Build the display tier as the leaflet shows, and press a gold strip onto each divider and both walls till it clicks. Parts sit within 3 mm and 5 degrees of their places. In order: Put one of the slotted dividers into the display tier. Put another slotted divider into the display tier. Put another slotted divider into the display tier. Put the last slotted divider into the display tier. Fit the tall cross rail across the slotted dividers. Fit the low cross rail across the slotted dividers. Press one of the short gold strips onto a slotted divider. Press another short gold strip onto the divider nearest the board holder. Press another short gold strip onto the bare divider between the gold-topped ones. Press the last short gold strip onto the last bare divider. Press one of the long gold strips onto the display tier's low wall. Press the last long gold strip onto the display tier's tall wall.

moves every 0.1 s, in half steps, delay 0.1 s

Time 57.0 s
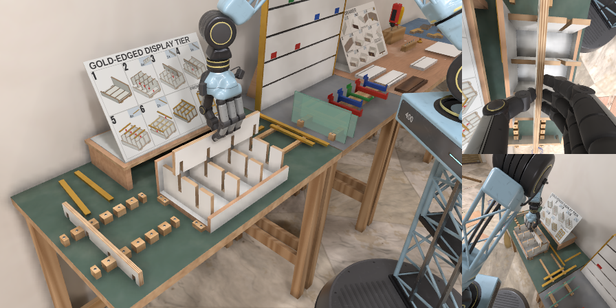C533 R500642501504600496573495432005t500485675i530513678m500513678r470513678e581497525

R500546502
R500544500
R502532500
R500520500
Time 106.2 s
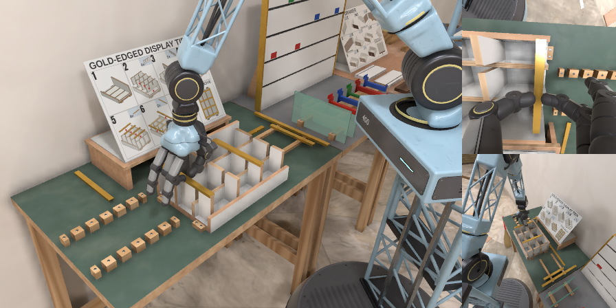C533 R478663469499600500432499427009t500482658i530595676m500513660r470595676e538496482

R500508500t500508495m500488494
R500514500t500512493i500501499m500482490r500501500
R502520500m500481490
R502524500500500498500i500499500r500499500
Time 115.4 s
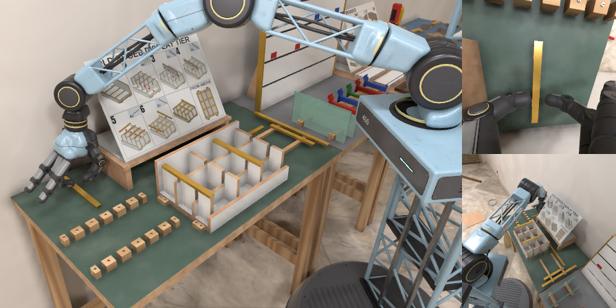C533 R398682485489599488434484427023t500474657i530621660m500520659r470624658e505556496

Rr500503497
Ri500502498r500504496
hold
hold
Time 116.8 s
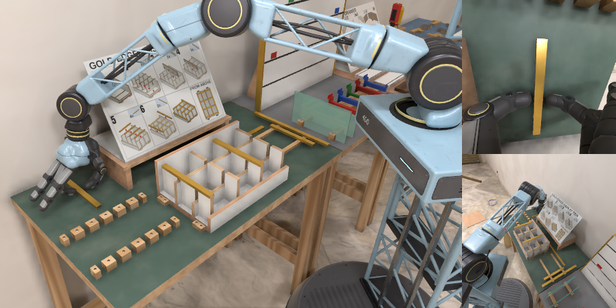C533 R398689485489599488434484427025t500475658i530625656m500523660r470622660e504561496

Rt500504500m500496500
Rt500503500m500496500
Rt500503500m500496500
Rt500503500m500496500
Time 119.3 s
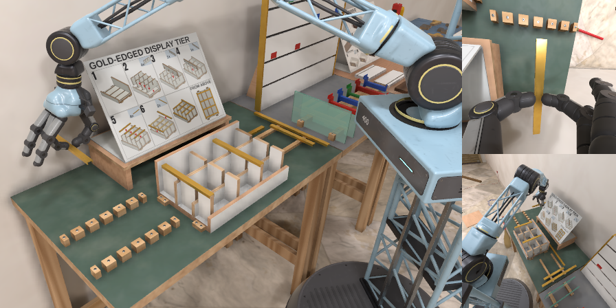C533 R398647485487598487434482427009t500482658i530601673m500514660r470602673e513535498

R536390494
R565408490496502501500i500497501r500497501
R590440481497500503500
R606472478497500503500
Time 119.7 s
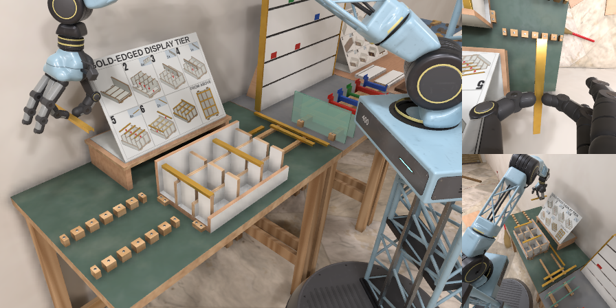C533 R405624484485598485434479428009t500482658i530596675m500514660r470597676e524517499

R616492478496500501500
R622498476
R626500477496500501500
R627500481496500501500
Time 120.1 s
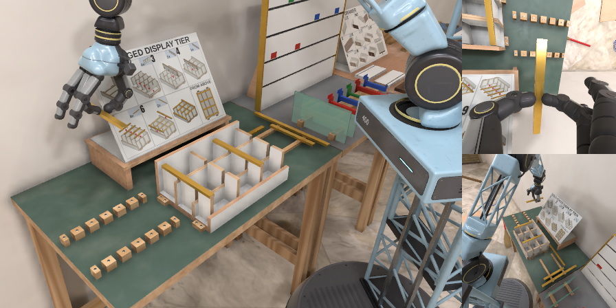C533 R429621479483597483435476428009t500482658i530595676m500514660r470595676e541497500

R628498487496500501500
R627498491496500499500
R627500502496500499500
R625500512496500501500
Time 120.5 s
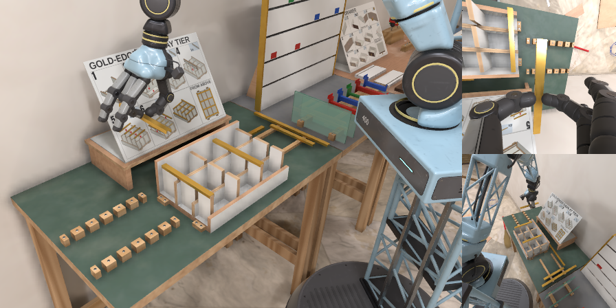C533 R456621476481596481435473429009t500482658i530595676m500514660r470595676e559483500

R620504526496500501500
R616512535496500501500
R600538538
R583570534496500501500
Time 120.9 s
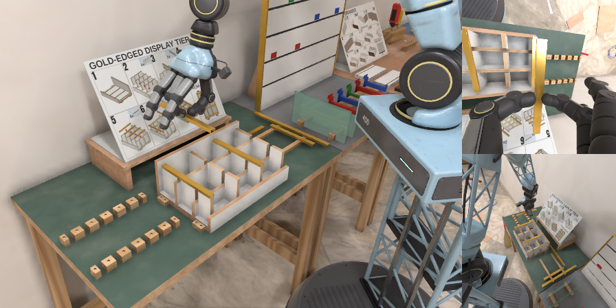C533 R482622481479595479435470430009t500482658i530595676m500514660r470595676e577474502

R558600524
R541616518496500499500
R524616509
R511606504500500500500
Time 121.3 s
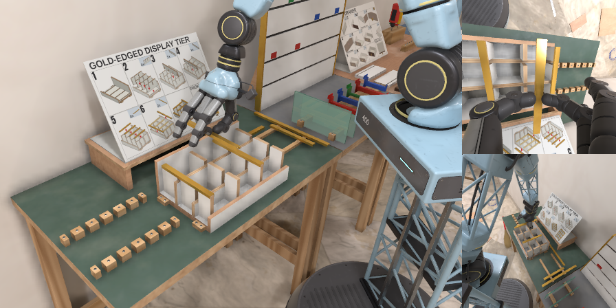C533 R495641487478595476436468431009t500482658i530595676m500514660r470595676e574480514

R506582499
R502556500
R502530502
R500510502500500502500
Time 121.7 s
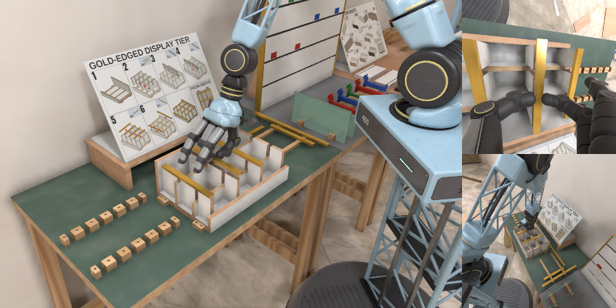C533 R497660487478595476436468431009t500482658i530595676m500514660r470595676e561491522

hold
hold
hold
R498500500
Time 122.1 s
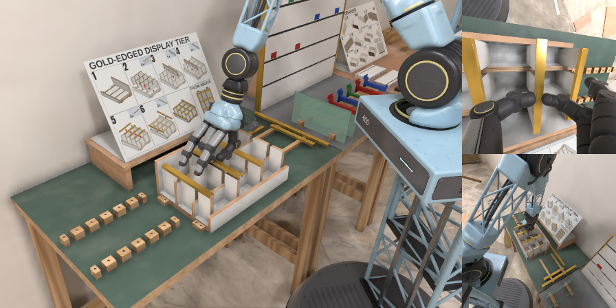C533 R497661487478594476436467431009t500482658i530595676m500514660r470595676e560492523

R497502505502500500500
R495504507
R495506505502500500500
R498508502
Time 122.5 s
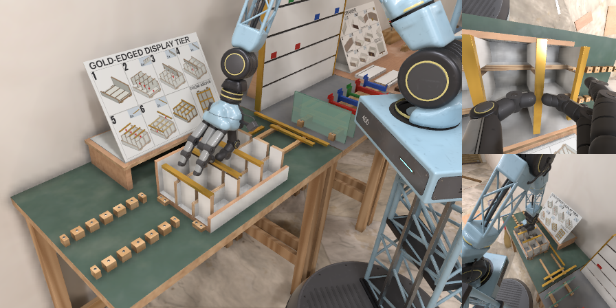C533 R496661488478595477436468430009t500482658i530595676m500514660r470595676e559492522

R498506498
R497502497
R495500495
R495500495
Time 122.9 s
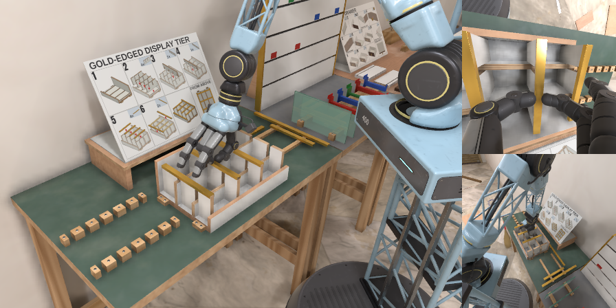C533 R496663488478595477436468430009t500482658i530595676m500514660r470595676e558493522

R497502497502500500500
R500504498505500497500
R502506500507500494500
R502504502507500492500
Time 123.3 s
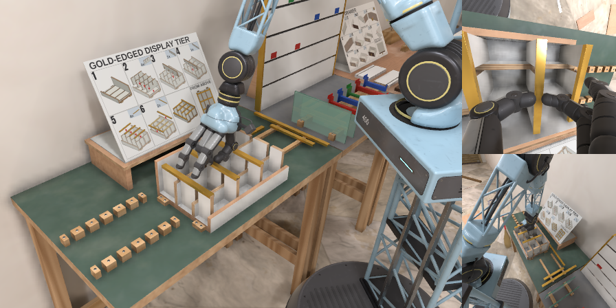C533 R495663488479595479435470430009t500482658i530595676m500514660r470595676e556492518

R503502503507500494500
R500502502505500495500t500505497m500489493
R500500500503500497500
hold
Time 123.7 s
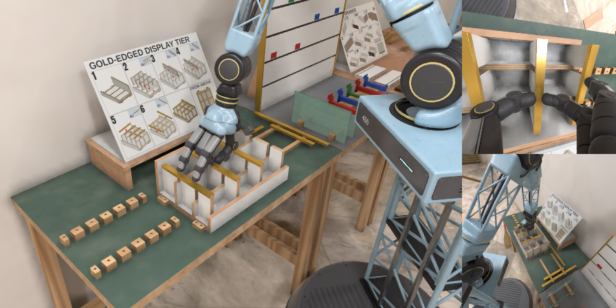C533 R496664488483597483434476429009t500483658i530595676m500515661r470595676e553491511

hold
R500500500
hold
hold
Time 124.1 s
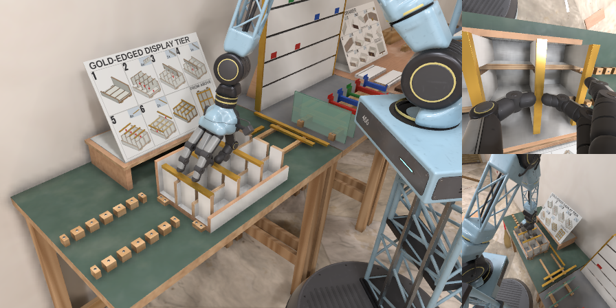C533 R496664488483597484434477428009t500482658i530595676m500514660r470595676e553491510

R500508500t500509495i500502499m500484491r500502499
R500514500t500511493i500501500m500481488r500501500
R500518500t500511494m500480488
R502524500i500499501r500499500
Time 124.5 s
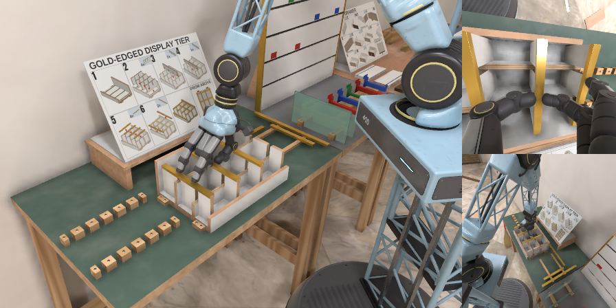C533 R496664488483597484434476428009t500483657i530596676m500515660r470596676e552491510

R500522500m500480489
hold
hold
R500512500t500505498m500488496
R500504500t500500501i500500499m500499500
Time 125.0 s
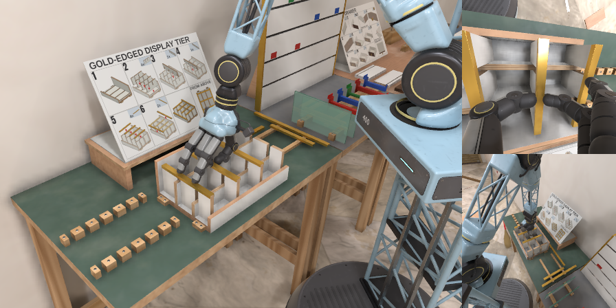C533 R496665488483597484434476428010t500484656i530596676m500517659r470595676e552492510

R500502500t500499500i500501500m500500501
R500502500i500501500m500501500
R500500500t500498500
Rt500498500i500499500m500502500
R500498500t500494500i500501499m500506500r500502499
